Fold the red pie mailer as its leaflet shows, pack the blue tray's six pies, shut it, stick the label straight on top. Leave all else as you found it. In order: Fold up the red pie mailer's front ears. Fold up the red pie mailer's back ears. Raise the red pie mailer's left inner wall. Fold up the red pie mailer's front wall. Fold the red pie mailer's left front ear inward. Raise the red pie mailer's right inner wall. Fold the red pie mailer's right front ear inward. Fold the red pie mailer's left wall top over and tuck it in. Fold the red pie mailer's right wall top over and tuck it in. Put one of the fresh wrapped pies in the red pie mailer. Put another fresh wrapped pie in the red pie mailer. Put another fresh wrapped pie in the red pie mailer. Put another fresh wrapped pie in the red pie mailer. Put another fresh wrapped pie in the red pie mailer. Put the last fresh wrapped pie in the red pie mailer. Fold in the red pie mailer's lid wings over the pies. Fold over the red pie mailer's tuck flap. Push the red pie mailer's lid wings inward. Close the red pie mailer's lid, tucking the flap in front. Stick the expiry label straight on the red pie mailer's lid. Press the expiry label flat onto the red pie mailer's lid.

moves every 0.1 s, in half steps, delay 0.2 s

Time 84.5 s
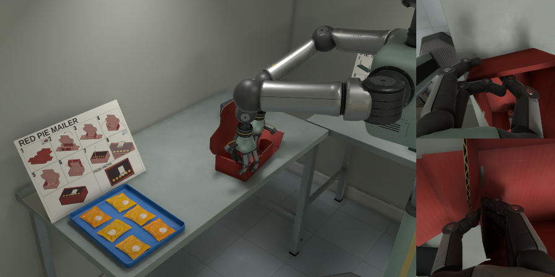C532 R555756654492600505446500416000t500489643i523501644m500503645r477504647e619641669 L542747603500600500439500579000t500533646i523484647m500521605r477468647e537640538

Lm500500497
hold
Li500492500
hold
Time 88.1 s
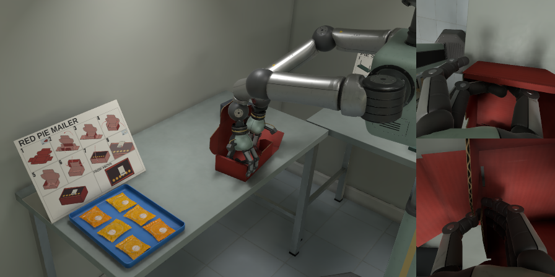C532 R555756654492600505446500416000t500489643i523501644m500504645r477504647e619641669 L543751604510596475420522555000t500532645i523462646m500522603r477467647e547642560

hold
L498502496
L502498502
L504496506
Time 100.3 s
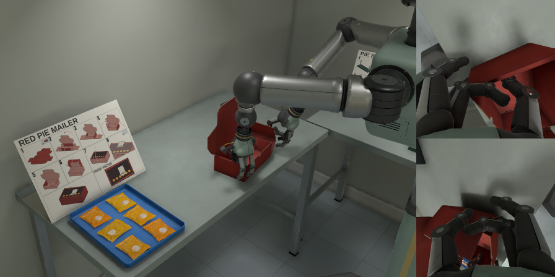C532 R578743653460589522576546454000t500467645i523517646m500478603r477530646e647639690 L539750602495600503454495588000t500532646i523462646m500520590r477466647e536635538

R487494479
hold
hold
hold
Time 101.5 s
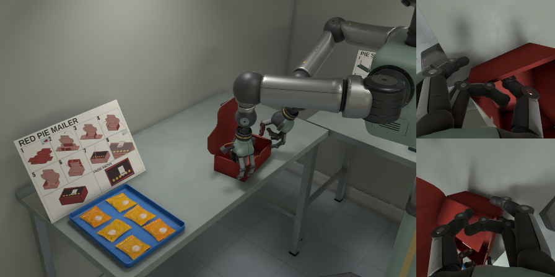C532 R570740646459587527584548473000t500467645i523517646m500478603r477532647e632637682 L539750602495600504454494588000t500532646i523462646m500520590r477466647e536635538

R487506487503484488500
R485512489495492486500
R488512493489498481500r500499500
R492508500487500481500
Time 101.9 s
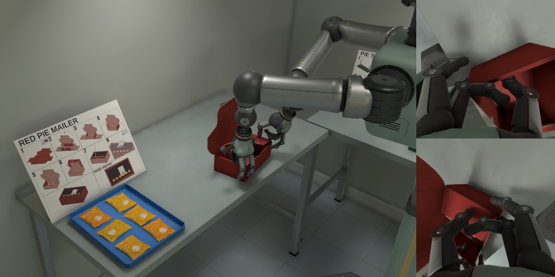C532 R567740643461589525590542488000t500467645i523517646m500478603r477531647e628635679 L539750602495600504454494588000t500532646i523462646m500520590r477466647e536635539

R494508502487500481500
R494508504487500479500
R496510504487498477500
R496510504485498477500
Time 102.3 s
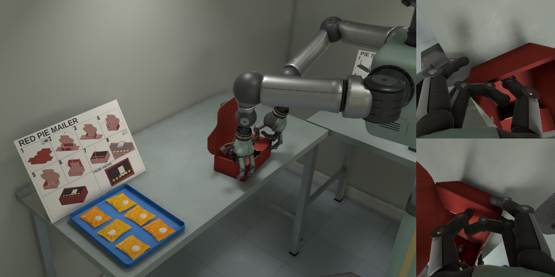C532 R566742643474595517595528486000t500468645i523517646m500478603r477531647e627635678 L539750602495600504454494588000t500532646i523462646m500520590r477466647e536635539

R496508504485498477500
R496506506485500477500i500499501
R500508508487506479500
R503510510489514483500i500499500
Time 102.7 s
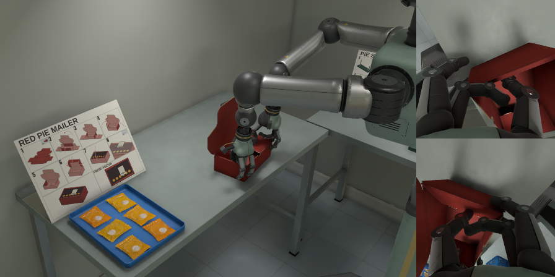C532 R565743643488599508598513485000t500467645i523517646m500478603r477531647e625636676 L539750602495600504454494588000t500532646i523462646m500520590r477466647e536635539

R511510519495512490500
R517506525498504496500
R515504523
hold
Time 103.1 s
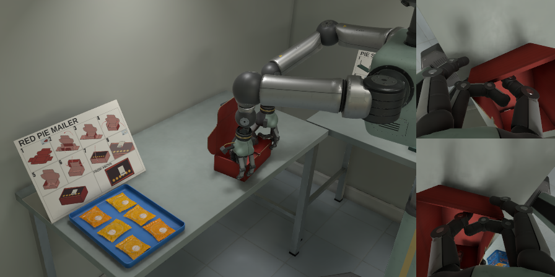C532 R566745645500600499598499479000t500466645i523516647m500478603r477531647e623637674 L539750603495600504454494588000t500532646i523462646m500520590r477467647e536635539

Lm500498508
Lm500497509
Ri500509500 Lm500496510
hold
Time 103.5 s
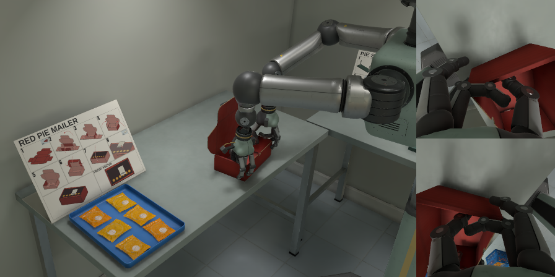C532 R567745646500600499598499480000t500466645i523516646m500478603r477531647e625637675 L540750603495600504454494588000t500532646i523462646m500521589r477467647e536635539

Ri500509501
Ri500510501
Ri500510500
Ri500510500
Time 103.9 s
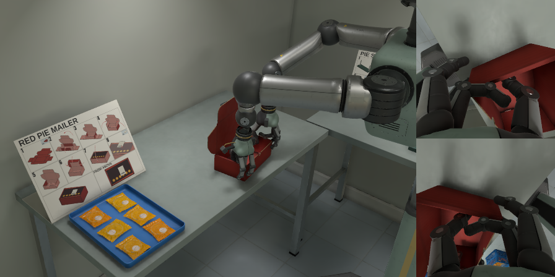C532 R567745646500600499598499480000t500465645i523523647m500478603r477531647e625637675 L540750603495600504454495588000t500532646i523462646m500521589r477468647e536635539

Ri500509499
hold
hold
hold
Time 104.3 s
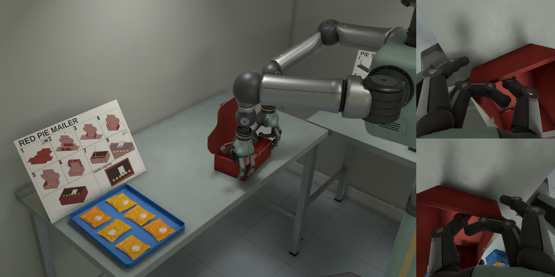C532 R567745646500600499598499480000t500465645i523535647m500478603r477531647e625637675 L540750603495600504454495588000t500532646i523462646m500521589r477468647e536635539

R504502506504514496500
R502500498505524490500
R498500494505528488500
R499500490507526488500
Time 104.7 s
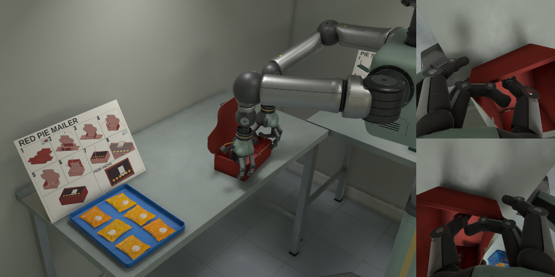C532 R567745646501600499597499477000t500465645i523538646m500478603r477531647e624638675 L540750603495600504454495588000t500532646i523462646m500521589r477468647e536635539

R499502490507524488500e470504466
R499504490505522486500e466496460
R496504492505520486500e462496456
R496504492505520484500e461502450
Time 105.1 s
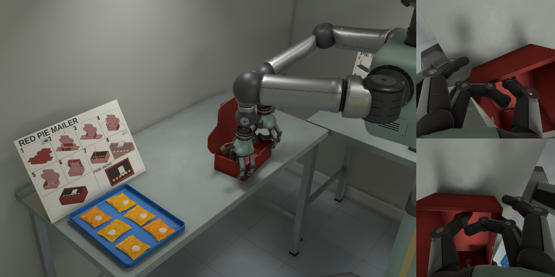C532 R566745643509600502591492460000t500465645i523538646m500478603r477531647e618639669 L540750603495600503454495588000t500532646i523462646m500521589r477467647e536635539

R496510494503514482500
R496516496501506482500
R498518498499502486500e471514446
R502516502498502492500e484506467
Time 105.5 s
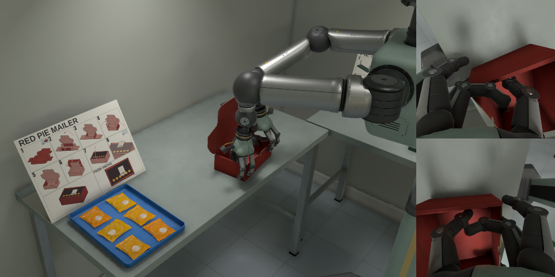C532 R566746641523597502583481448000t500467645i523538646m500478603r477531647e611639659 L540750603495600503454495588000t500532646i523462646m500521589r477467647e536635539

R506510508
R511504515
R513502517
R513502519
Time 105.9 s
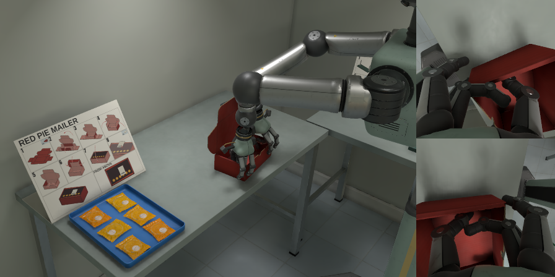C532 R566749641528596501582477448000t500468645i523538646m500478603r477531647e607640652 L540750603495600504454495588000t500532646i523462646m500521589r477467647e536635539

R511500517
R511498517
R511498517
R509500517
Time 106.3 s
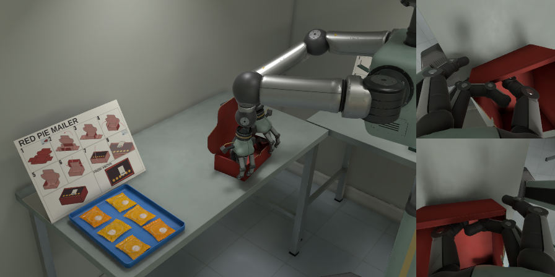C532 R567749643528596500582477448000t500468645i523538646m500478603r477531647e608640654 L539750603495600504454495588000t500532646i523462646m500521589r477467647e536635539

R509506517
R507510514
R507508514
hold
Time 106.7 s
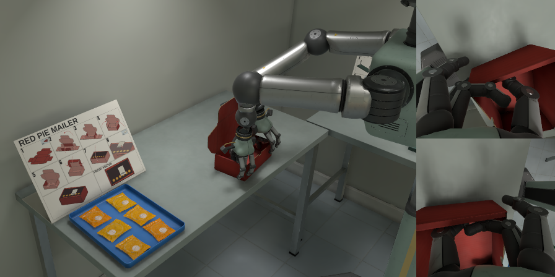C532 R567750644527596500583477449000t500469644i523538646m500478603r477531647e609640655 L540750603495600504454494588000t500532646i523462646m500521589r477467647e536635539

hold
R508500506502506498500t500498501
R508496500
R504494498
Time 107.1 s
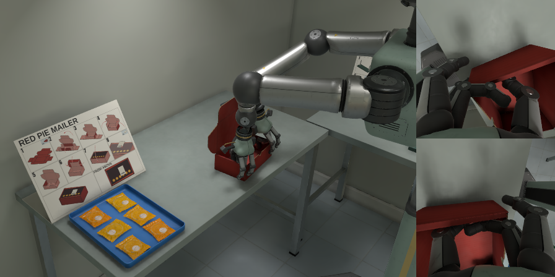C532 R567750644527596501583477449000t500469644i523538646m500478603r477532647e609641655 L540750603495600504454495588000t500532646i523462646m500521589r477467647e537635540

R502492498
R502486500500496508500
R504486504497492514500
hold
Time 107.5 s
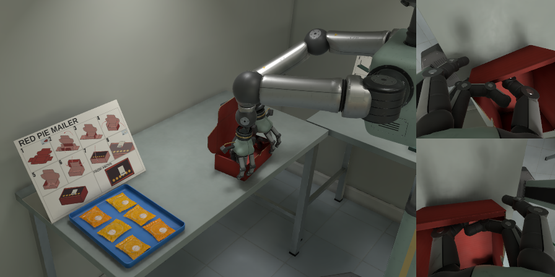C532 R568749643527596501582477447000t500467645i523538646m500478603r477531647e609640655 L539750603495600503454495588000t500532646i523462646m500521589r477467647e536635539

R502496504500500504500
hold
Rm500501499
R502500500500500500500 L500500500500500500500
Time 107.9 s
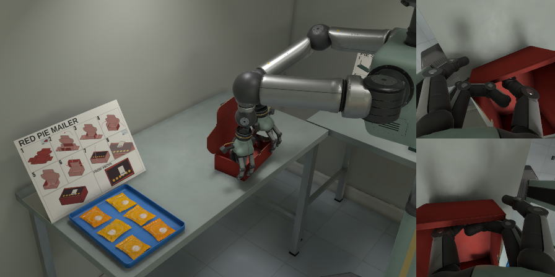C532 R568747643522598500585481450000t500467645i523538646m500478603r477531647e612638661 L539750603495600504454495588000t500532646i523462646m500521589r477467647e536635539

hold
L502504498m500500506
R502496500m500500501 Lm500500505
hold
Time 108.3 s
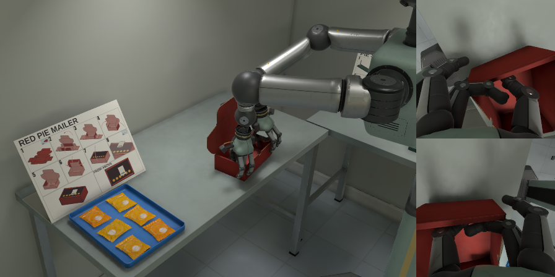C532 R568748643522598500585481450000t500467645i523538646m500479602r477531647e612638661 L539749603495600504454494588000t500532646i523462646m500520593r477466648e536635539

Lm500499506
R502498502500500504500 L506514494m500498507
R502496504500500506500 L509526490498498498500m500497508
R504492504499494510500 L509528488496498498500
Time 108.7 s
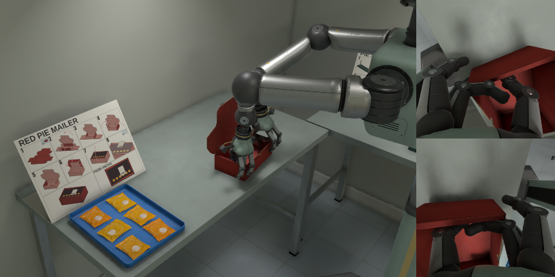C532 R568747643522598500585481451000t500467645i523538646m500479603r477531647e612637661 L539749603495600504454494588000t500532646i523462646m500521594r477466648e536635538

R504490506499488514500m500499500 Lm500497509
R503488510497484516500 L506524492m500495510
R503490510497486514500 Lm500496510
R504494508498492508500
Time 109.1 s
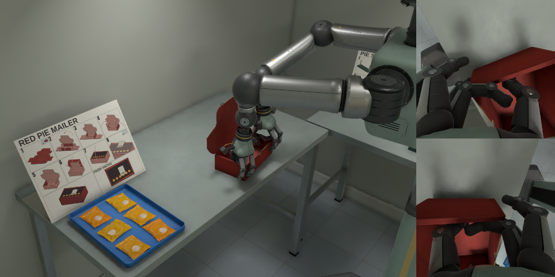C532 R568746643515599500588487455000t500467645i523538646m500479603r477531647e615635666 L540750602495600504453495588000t500532646i523462646m500523589r477468647e536635538

Lm500496510
hold
R500500500 L500500500500500500500
hold
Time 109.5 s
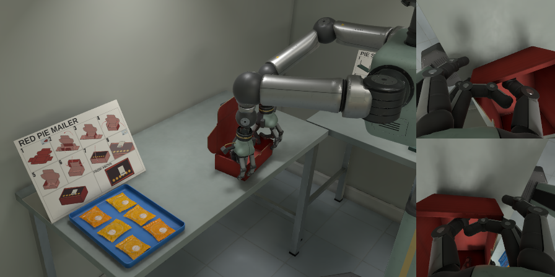C532 R568745644509600499592492461000t500467645i523538646m500478602r477531647e619634670 L540750602495600503453495588000t500532646i523462646m500523588r477468647e536636539

Rm500501500 Lm500496510
R502496498 L502506494m500496510
Lm500496510
Rm500501501 Lm500495510
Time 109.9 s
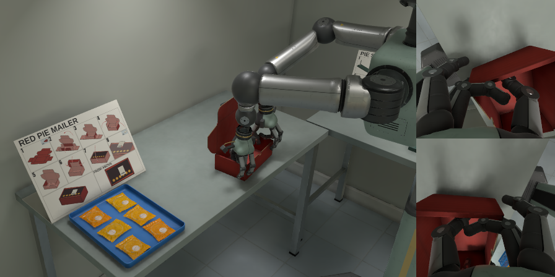C532 R568745644509600499592492461000t500467645i523538646m500478602r477531647e619634670 L540749603495600503453495588000t500532646i523462646m500522593r477467647e536635539

R502500500500498500500m500501502 Lm500495510
R504500504500492504500m500501503 L504514492
R506498506499484510500 L505520488m500495510
R505498510501482512500 L505524486498500498500
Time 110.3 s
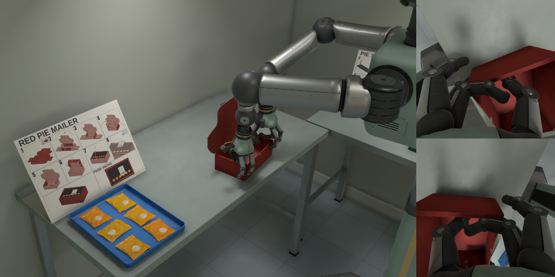C532 R568745644508600499592492463000t500467645i523538646m500479603r477531647e619634670 L539749603495600504453494588000t500532646i523462646m500522594r477467647e536635539

R505500512501480512500 L505528484m500495510
R507504516495480510500m500500499 L505528484m500495510
R509508519492482508500 Lm500495511
R507510516496490506500 Lm500496510
